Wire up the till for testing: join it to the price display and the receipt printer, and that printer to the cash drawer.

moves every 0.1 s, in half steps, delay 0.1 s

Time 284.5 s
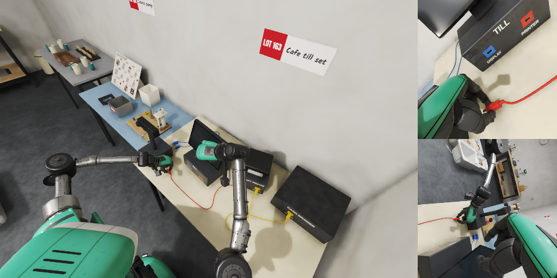C547 R498656369503589545402494517016t515525625i515569626m506543575r490540566l478539559e519648271 L442734404498600502427500432000t516463623i516443624m506456567r490460559l479460554e346666360

R482526493511490483500 L500480498
R471542492516484471500 L504468496498502502500
R461558488522478461500 L508450492498502504500m500499498r500499499l500499499
R453570487527472454500e530518464 L513434485498502508500
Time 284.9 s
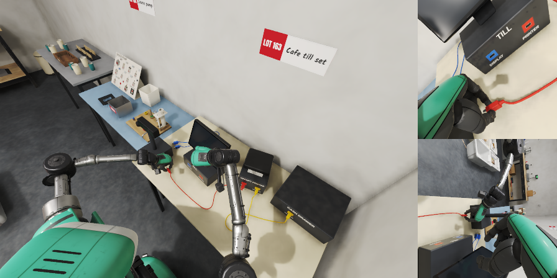C547 R494663368512583554401510507016t515525625i515569626m506543575r490540566l478539559e522651268 L442729404497600502427499432000t516463623i516443624m507456565r490459557l478459552e345666360

R451578485529470450500 L523418477497504512500
R451580483531470450500 L532408468497506516500r499499499
R451582483531470450500 L540412460495506518500
R451582485529470450500e511508485 L548432455495506518500e563448520
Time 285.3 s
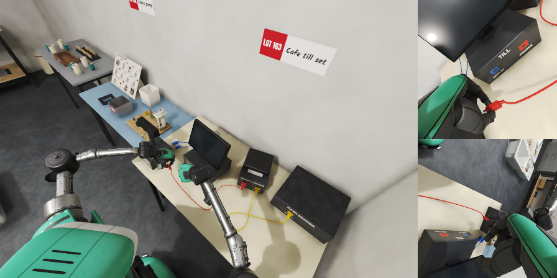C547 R484680366525562575411545493016t515525625i515569626m506543575r490540566l478539559e528655261 L447711398488599500425491434000t516463623i516443624m507455563r490458556l478458551e350661362

R451580487529470448500 L559462451495508518500
R453580485529470448500 L569494444495508518500
R455582486529470450500 L571520442495506518500
R459580490527470452500 L569532448495506516500
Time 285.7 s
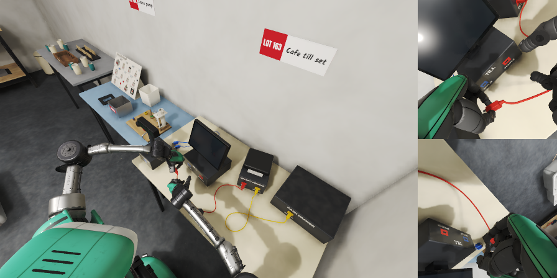C547 R475697364525533591437577489016t515525625i515569626m506543575r490540566l478539559e529656260 L460705387475597497424478439000t516463623i516443624m507455563r490458556l478458551e366651366

R466570496524474459500 L556532457497504510500
R474558503520480467500 L538524470498502506500e548492501
R485538511515486477500 L519512483498502504500e532490498
R495522512509492485500 L508504494
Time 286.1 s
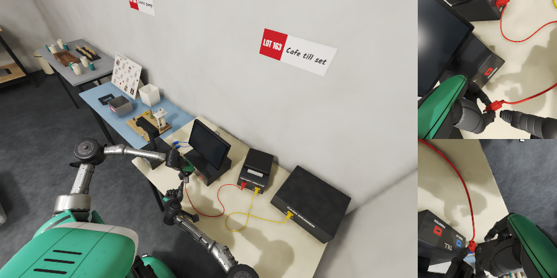C547 R468710364514512598463593494016t515525625i515569626m506543575r490540566l478539559e528662264 L470711379467594496424471442000t516463623i516443624m507455563r490458556l478458551e382648368

R501510510504496494500
hold
hold
L500498500
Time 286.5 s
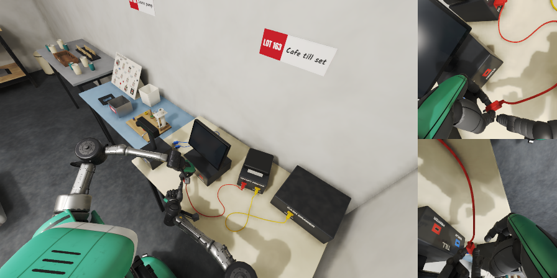C547 R468712366512509599467594496016t515525625i515569626m506543575r490540566l478539559e527664265 L470711378467594495424470442000t515463623i516443624m507455563r490458556l478458551e383648368

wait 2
R500498500
R500496500
L498500500
R500498500
hold
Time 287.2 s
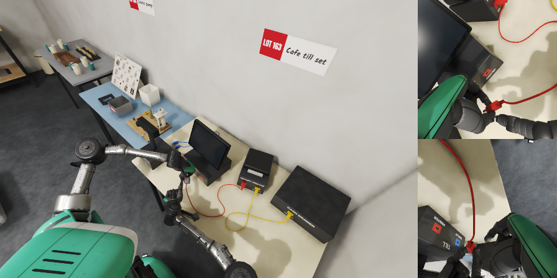C547 R468712366512509599467594496016t515525625i515569626m506543575r490540566l478539559e527664265 L470711378467594495424470442000t515463623i516443624m507455563r490458556l478458551e383648368

L500498500
R500500500
R504502504498502500500
R507504510496504502500
R511506517492504504500
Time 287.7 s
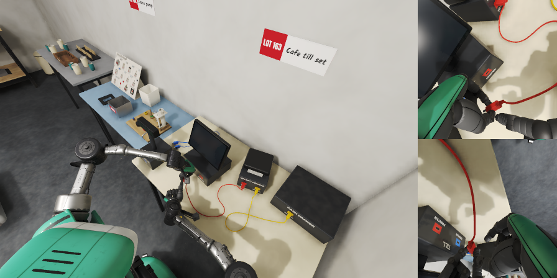C547 R468712366513509599466594495016t515525625i515569626m506543575r490540566l478539559e527664265 L470711378467594495424470442000t515463623i516443624m507455563r490458556l478458551e383648368

R515508523492504504500
R517508523494504502500
R513506521t500504500i499495500
R507504516t500505499i500494499m500500499
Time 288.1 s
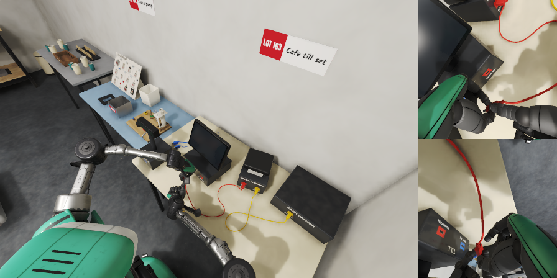C547 R471714370515515598464593492016t515525625i515569626m506543575r490540566l478539559e526663267 L470711378467594495424470442000t516463623i516443624m507455563r490458556l478458551e383648368

R505502510t501516496i502483495m500500497r500501498l500501498
Rt501504499i501495499m499500500r500501500l501500500
Rt500499501i499503501m500500501r500500501
R500500500t501502500i500499500m500500501r500500501
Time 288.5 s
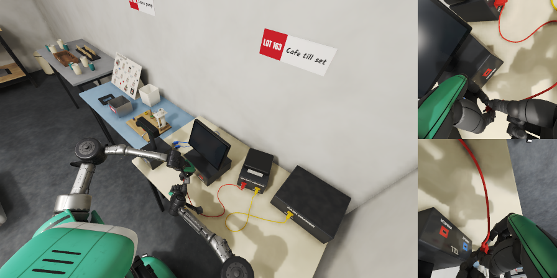C547 R473714373515515598464593492005t515532623i516560624m506543573r490541565l479539558e525664268 L470711378467594495424470442000t516463623i516443624m507455563r490458556l478458551e383648368

Rt501514496i502487495m500500498r500500498l500501498
Rt503527489i505473488m500500497r500500497l500500497
Rt504532486i506470486m500500497r500500497
Rm500500497r500500497l500500498
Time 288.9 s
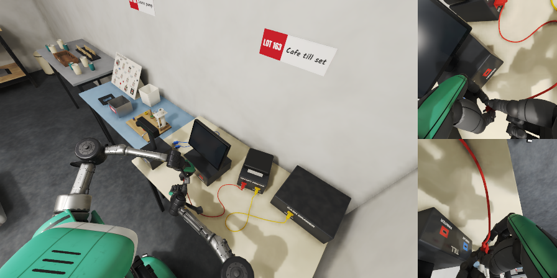C547 R473714373515515598464593492004t515532624i516560624m506543573r490541565l479539558e525664268 L470711378467594495424470442000t516463623i516443624m507455563r490458556l478458551e383648368

Rt504531486m500500497r500500497l501501498
Rm500500497r500500497l501501498
Rm500500497r500500497l500501498
hold
Ri506472485m500500497r500501497l500500498
Lt501492498i501508498
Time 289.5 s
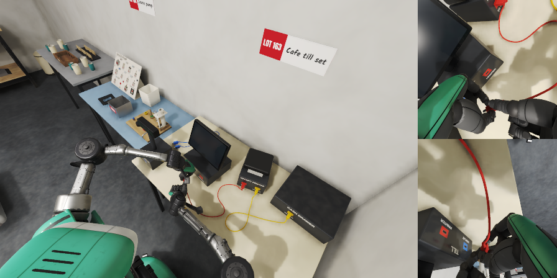C547 R473714373515515598464593492003t515533624i516559624m506544567r491540560l479540554e525664268 L470711378467594495424470442000t516463623i516443624m507455563r490458556l478458551e383648368

Rm500500497l500501498 Lt499500500i500501500
Rm500501498r499501499 Lt500501500i500499500
Lt500501500i500498500
Lt500501499
Rm500501499r500501499
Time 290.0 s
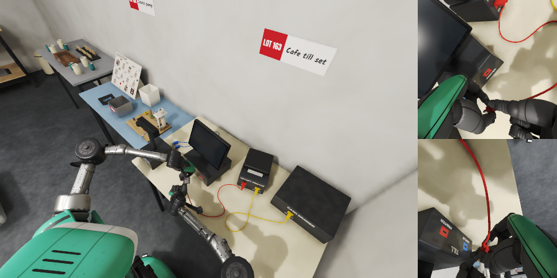C547 R473715373515515598464593492003t515533624i516559624m507545563r490542557l478541551e525664268 L470711378467594495424470442002t515465623i516441625m507455563r490458556l478458551e383648368

hold
hold
R500498494498504504500 L502496500t500505501i499495500m500500502r500501501l500501501
R497498488497508510500 L504488500t500507501i499494500m500501505r501503503l500500503
R495498476495514518500 L504478502502496498500t500507501i499494500m500501504r500501506l501502505
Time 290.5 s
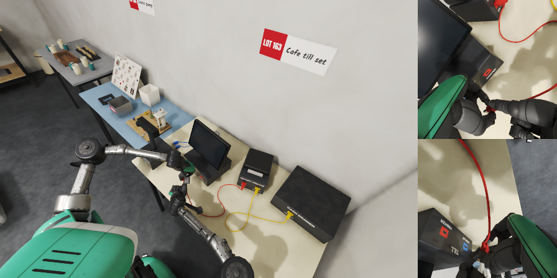C547 R473714373516515597463592492004t515533624i516559624m507546563r490543556l478541551e525664268 L470711379467594495424470442004t515467623i516439625m507455564r490458556l478459551e383648368

R494496464491522527500e511504485 L502470508504490496500m500501507r500501505l501501503
R491492450490530535500e513506481 L495466518508478494500t500502501i500498501l501502504
R491492442486536543500e519512475 L486468529512466491500m500500505r500500502
R489492439485538549500 L476474535515454487500r500500502l501501503
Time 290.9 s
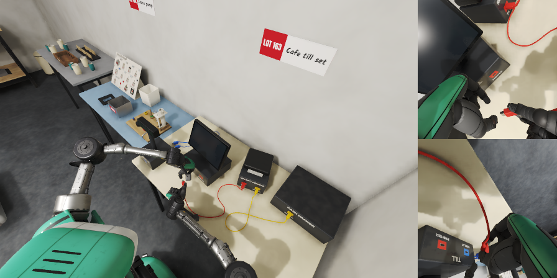C547 R472714367525523594448585493004t515533624i516559624m507546563r490543556l478541551e527665265 L471706380469595495427473438013t515473624i515433625m507457570r490460562l478460556e383646367

R490492436485540549500 L466482544519444485500m499500502r500500502l500500502
R493490444487542549500 L467486550521438481500r500500502
R498494456489542549500 L473492550519438479500r500500502
R505494484495542546500 L487500551515440475500e498500500
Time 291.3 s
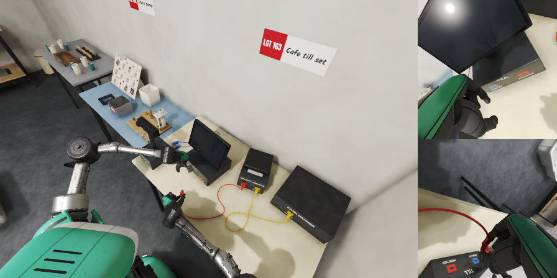C547 R470713351541546579419558507004t515533624i516559624m507546563r490543556l478541551e532669258 L465701390483598499457491410014t515474625i515432626m506457574r490460565l479461559e377645366

R515492517500544542500 L507512554508442469500e510506503
R525492557504548540500 L527522555504446466500e526512507
R533494590510550537500 L539530554502452464500e533518508
R538494606514550535500 L541534546500462466500e531522508
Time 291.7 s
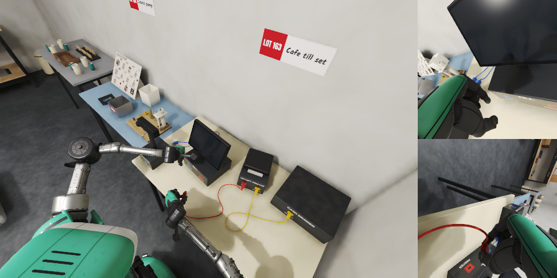C547 R473713354547561563412531536004t515533624i516559624m507546563r490543556l478541551e532675257 L467703401504600502498502400014t515474625i515432626m506457574r490460566l478461559e379646367

R538500604514546531500 L532534530501474474500e524520507
R531508588511538525500 L519532517501484484500e518514505
R524514567511528517500 L508528508502492492500
R514518541509518510500 L502526502
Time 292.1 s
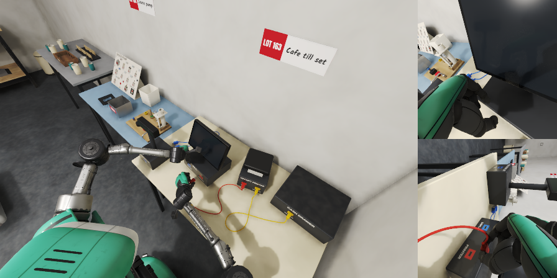C547 R481713374552568552425507566004t515533624i516559624m507546563r490543556l478541551e525682267 L474711409522597505520501402014t515474625i515432626m506457574r490460566l478461559e385650368

R505522518504508504500 L500528498
R502514506 L500528498i500499500
R500508504502500500500
R502504504
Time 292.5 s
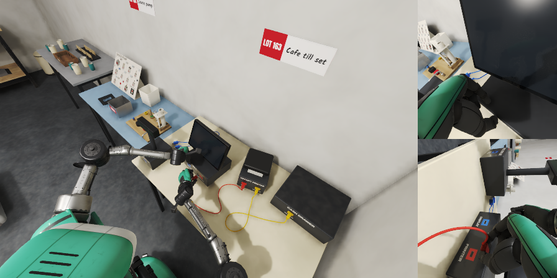C547 R482717379553569550431501572004t515533624i516559624m507546563r490543556l478541551e522686269 L474713409524597508522503402014t515474625i516433625m506457574r490460566l478461559e385651369

Li499498501
Li499498501
hold
R502500504 Li499497501
R504502506
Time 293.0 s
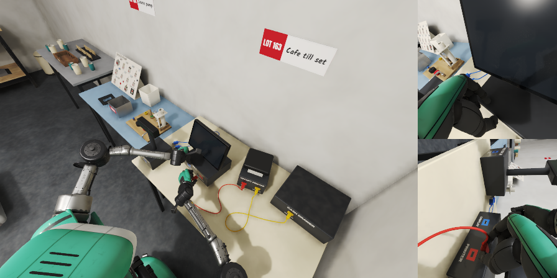C547 R482717380553568550431500572004t515533624i516559624m507546563r490543556l478541551e522687269 L475713410524597509522504402014t515474625i515433625m506457574r490460566l478461559e386652369

hold
Li499497501
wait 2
R502512506
R504526508498500502500 Li499496502
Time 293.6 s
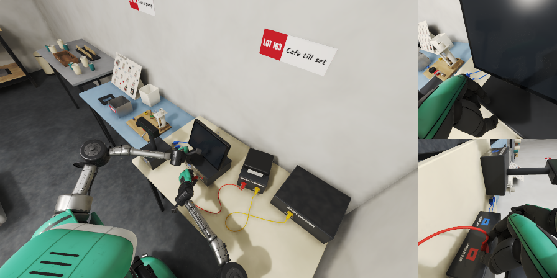C547 R483717380553568550431500572004t515533624i516559624m507546563r490543556l478541551e522687269 L475713409524597509522504402014t515474625i515433625m506457574r490460566l478461559e386652369

R509538510
R511544511500500502500
R511536511500500502500
R507522510
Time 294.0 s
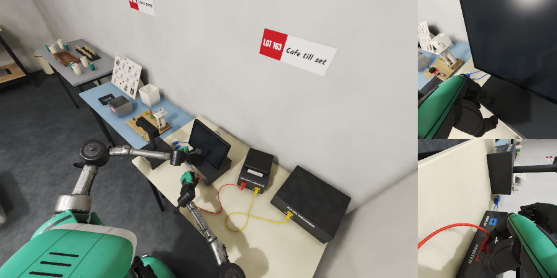C547 R484725381552569550431500572004t515533624i516559624m507546563r490543556l478541551e521690269 L475712409524597509522504402014t515474625i515433626m506457574r490460566l478461559e386651369

R504510506 Li499496501
hold
hold
hold
R502502506t505532485i506471485
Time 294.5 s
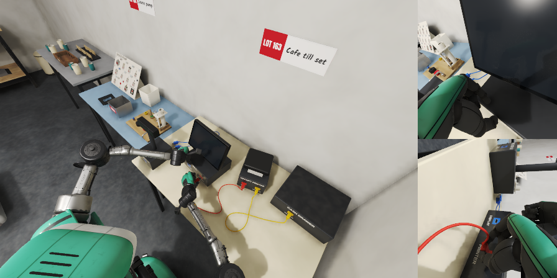C547 R485727382552570550431499572004t515533624i516559624m507546563r490543556l478541551e521691269 L475712409524597509522504402014t515474625i515433626m506457574r490460566l478461559e386651369

R504502508 Li499495501
R505504510 Li499495500
R505504510
R505504510
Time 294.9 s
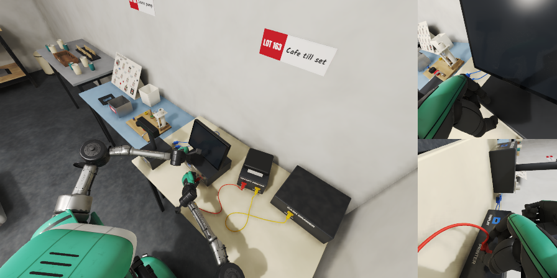C547 R485727383552569550431499572004t515533624i516559624m507546563r490543556l478541551e520691269 L475713409524597509522504402014t515474625i515432625m506457574r490460566l478461559e386651369

R509502510
R509502510
R509502510
Li499496502
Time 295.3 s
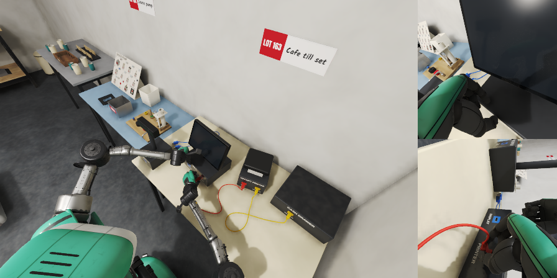C547 R486727384551570550431499572004t516533624i516559624m507546563r490543556l478541551e520691270 L475713409524597509521503402014t515474625i515432625m506457574r490460566l478461559e386652369

hold
hold
R506504506
L498528500
R506504508 L496528498
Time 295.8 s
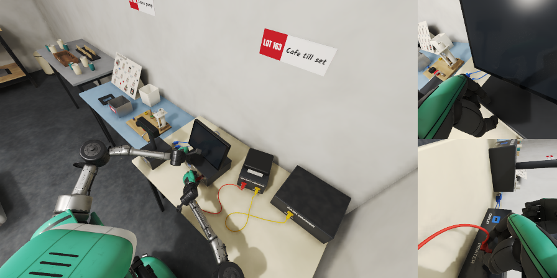C547 R486727384551570550431499572004t517533624i516559624m507546563r490543556l478541551e520691270 L475713409524597509521504402014t515474625i515432625m506457574r490460566l478461559e386651369

R508504508 L494530496
R515502511 L494530496i498496501
R521502515 L492532496
R523502517
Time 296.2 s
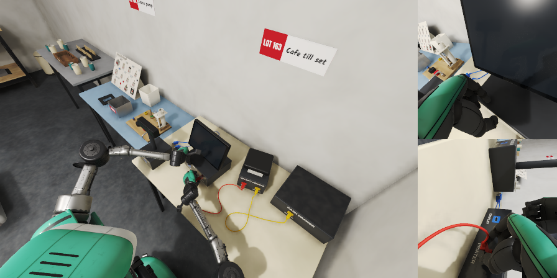C547 R486727385551570550431499572003t517533623i516559624m507546563r490543556l478541551e520690270 L474712409525596509521504402015t515474625i516430626m506457574r490460566l478461559e385651369

R525502517 L492532498i498499500
Rt499531485i506470484 Li497500500
Li497501500
Li497501500
